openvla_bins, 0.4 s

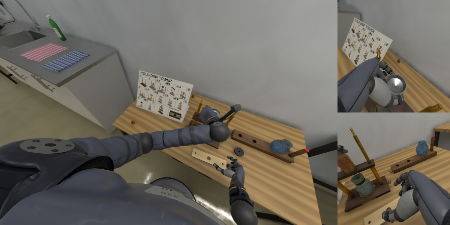R 274 248 569, -31 -18 93, 91 -33 24, 48, tips 15 3 124, 15 90 125, 6 44 74, -10 40 66, -21 39 60. L 248 2 613, 60 6 80, 58 65 -49, 34, tips 15 -12 124, 15 -79 125, 6 -45 63, -10 -42 56, -22 -42 51. Base. Camera 1452, 0 -60 -80

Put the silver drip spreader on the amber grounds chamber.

128 128 128 128 128 128 128 128 128 128 128 128 128 128 128 128 128 128 128 128 128 128 128 133 134 128 127 129 51 128 128 128 128 128 128 128 128 128 128 128 128 128 128 128 128 128 128
